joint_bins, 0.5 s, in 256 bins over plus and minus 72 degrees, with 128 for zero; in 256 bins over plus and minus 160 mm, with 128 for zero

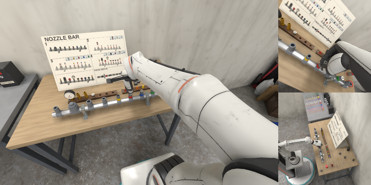R joints -7 -19 127 -23 41 3, 518 45 118, 2 -5 -100, 100 -1 2, 3, tips 21 55 176, 34 79 178, 9 79 178, -14 59 84, -31 57 76. Torso joints 347. Base. Camera 19 133 597, 69 -20 -70, -28 -96 0

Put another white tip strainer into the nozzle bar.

132 129 124 138 132 117 0 129 127 128 128 128 128 128 128 128 128 128 128 128 128 128 128 128 128 128
